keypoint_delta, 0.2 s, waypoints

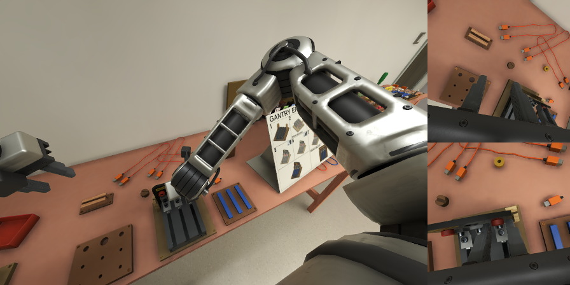R -91 423 269, -21 86 46, 91 0 41, 24. L -341 259 184, -6 91 40, 77 -21 60, 40. Base. Camera 535, 0 64 77, 100 0 0

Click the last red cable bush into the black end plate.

R501498499493500497507500503 L512535539513483520538506505
